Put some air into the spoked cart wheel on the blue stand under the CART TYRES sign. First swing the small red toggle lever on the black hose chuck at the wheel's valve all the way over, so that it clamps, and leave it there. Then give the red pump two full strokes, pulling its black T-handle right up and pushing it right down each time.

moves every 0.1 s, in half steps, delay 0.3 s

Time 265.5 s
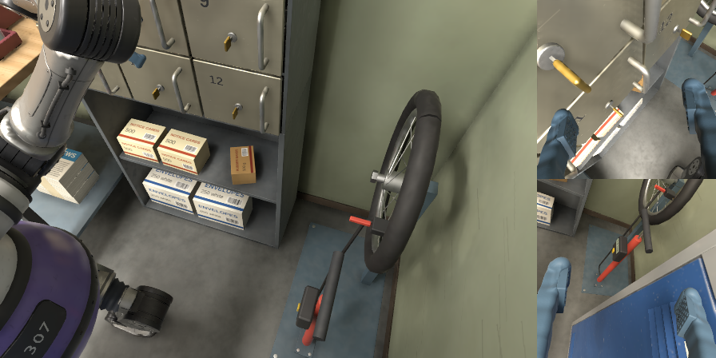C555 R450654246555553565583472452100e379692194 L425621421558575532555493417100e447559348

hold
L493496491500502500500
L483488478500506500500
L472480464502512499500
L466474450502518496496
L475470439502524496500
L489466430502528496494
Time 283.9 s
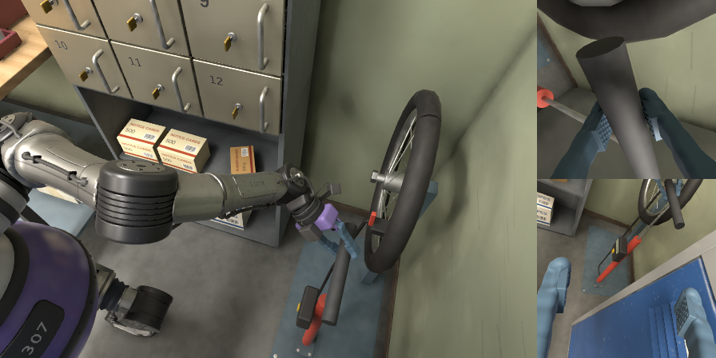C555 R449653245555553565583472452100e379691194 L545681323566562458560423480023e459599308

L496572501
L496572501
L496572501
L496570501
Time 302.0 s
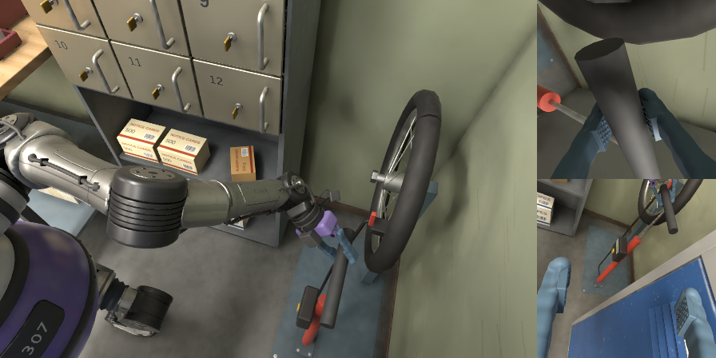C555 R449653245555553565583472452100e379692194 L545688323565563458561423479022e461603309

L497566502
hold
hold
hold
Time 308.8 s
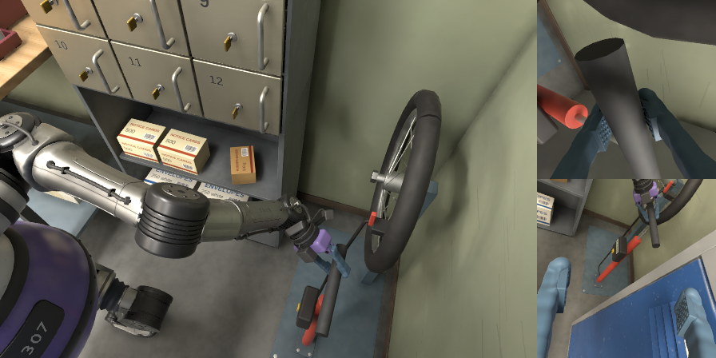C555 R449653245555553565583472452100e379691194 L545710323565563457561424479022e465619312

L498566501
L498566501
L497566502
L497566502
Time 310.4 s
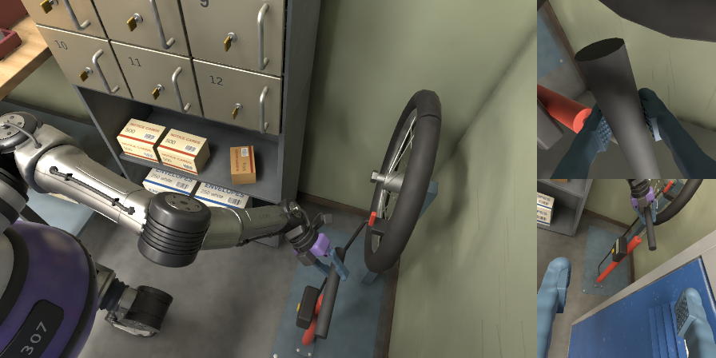C555 R449653245555553565583472452100e378691194 L545715323565563457561424479022e465625311

L498566501
L498566501
L498564501
L497564502
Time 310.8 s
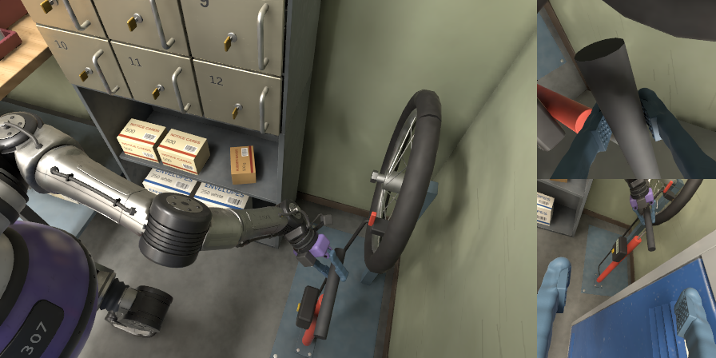C555 R449653245555553565583472452100e378691194 L545716323565563457561424479022e465626311

hold
hold
hold
hold
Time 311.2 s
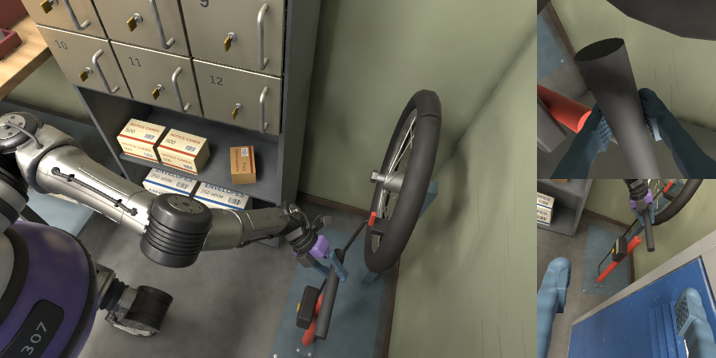C555 R449653245555553565583472452100e378691194 L545717323565563457561424479022e465627312

hold
hold
hold
hold
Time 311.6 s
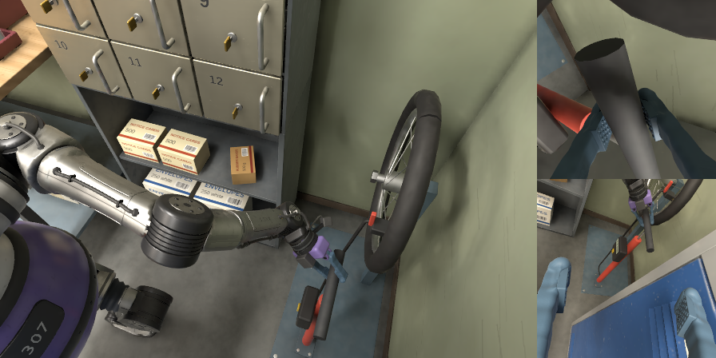C555 R449653245555553565583472452100e378691194 L545719323565563457561424479022e465628312

hold
hold
hold
hold
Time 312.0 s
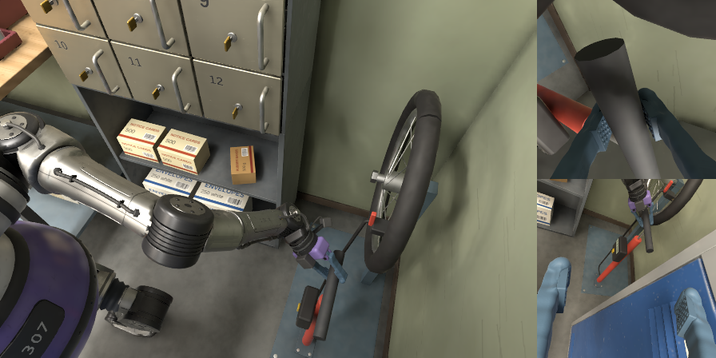C555 R450654246555553565583472452100e378691194 L545719323565563458561424479022e465628312

hold
hold
hold
L498514501
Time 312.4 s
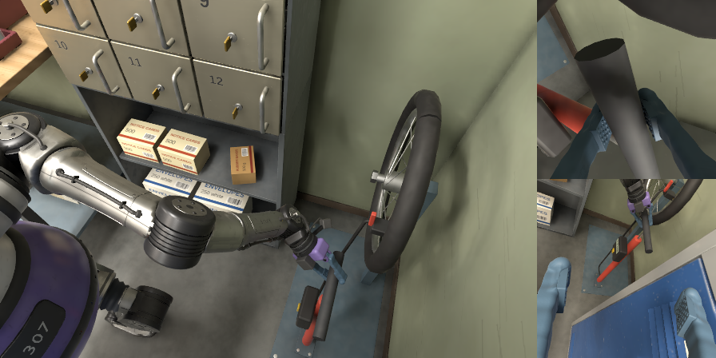C555 R450654246555553565583472452100e379691194 L545721323565564458562424479022e465629312

L500506500505500506540
L500502500504500505540
L500502500502500503540
L500502500502500503540
L497504500500500503524
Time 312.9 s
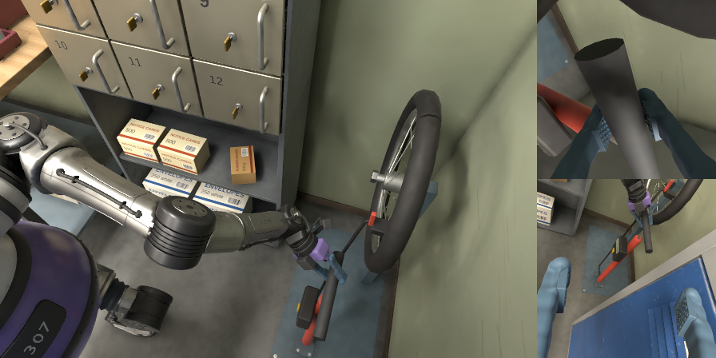C555 R450654246555553565583472452100e379691194 L545721323564565459563425479022e465629312

L497504500
L498504501501500502500
hold
L498498501500500500505
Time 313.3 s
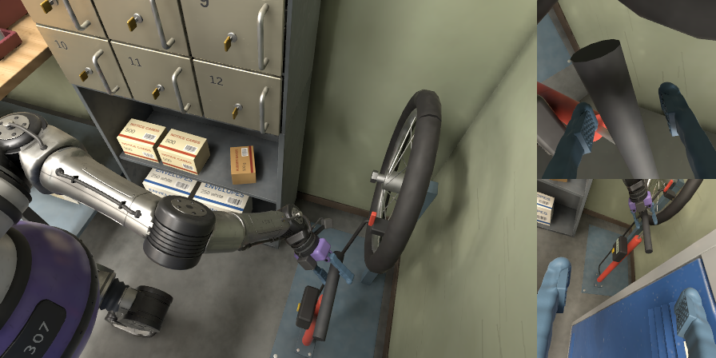C555 R450654246555553565583472452100e379691194 L546721323563566459564426478065e465628311

L486486508
L471470518500500500508
L457452526
L451442531500500500508
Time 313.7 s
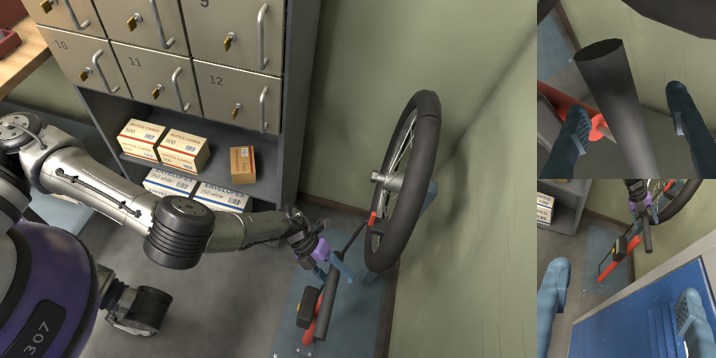C555 R450654246555553565583472452100e379691194 L545721323563566459564426478075e465628311

L447436534e490444487
L449436532500500500506e490446490
L454438529e489450493
L460444526500502500503
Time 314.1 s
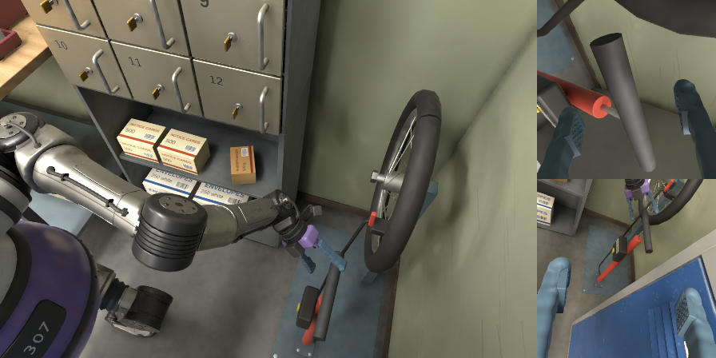C555 R450654246555553565583472452100e378691194 L537711329563566460564426478091e463619307

L469458519
L480470513
L491484507
L497496502
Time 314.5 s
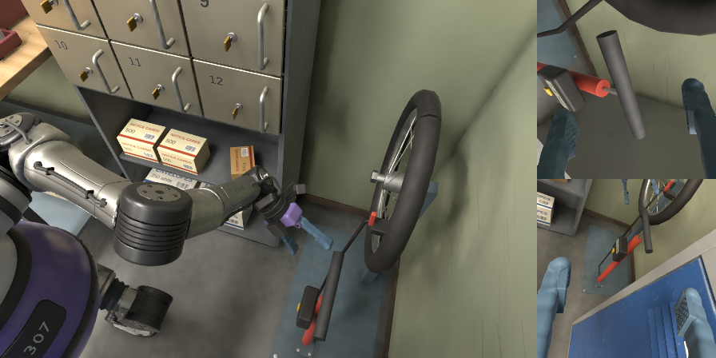C555 R450654246555553565583472452100e379691194 L526697335564566460563426478100e460608305

hold
hold
hold
hold
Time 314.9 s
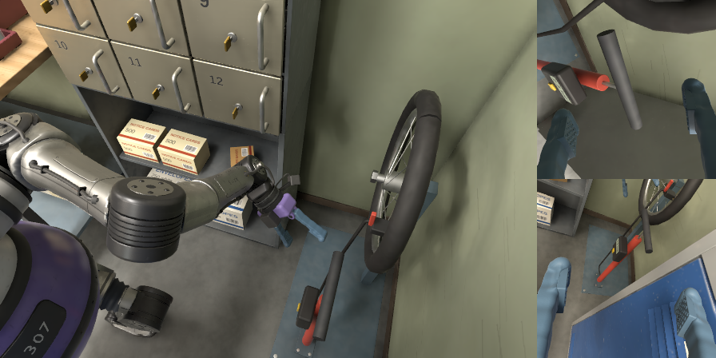C555 R450654246555553565583472452100e379691194 L523693337563566459564426478100e460605305

hold
hold
hold
hold
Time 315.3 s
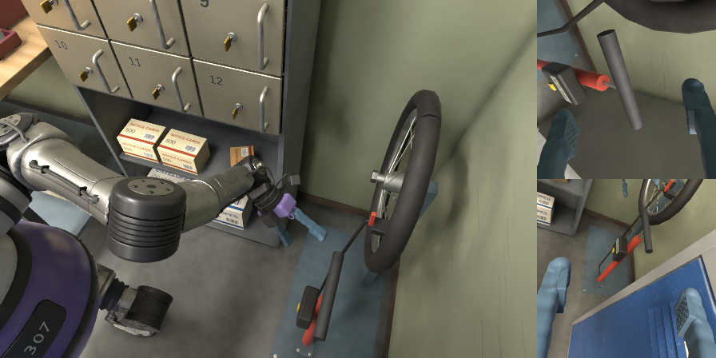C555 R450654246555553565583472452100e379691194 L523693337563566459564426478100e460605305

hold
hold
hold
hold
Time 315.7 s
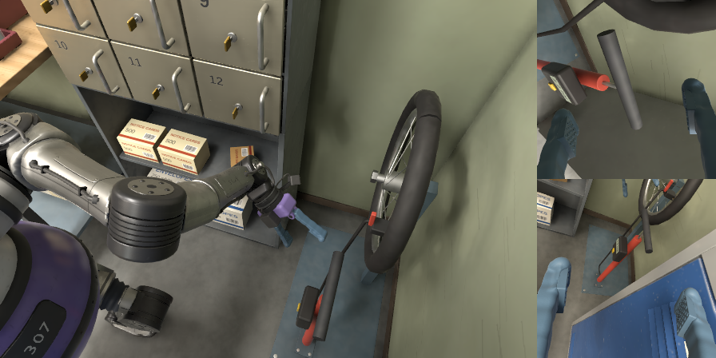C555 R450654246555553565583472452100e379691194 L523693337563566459564426478100e460605305

done
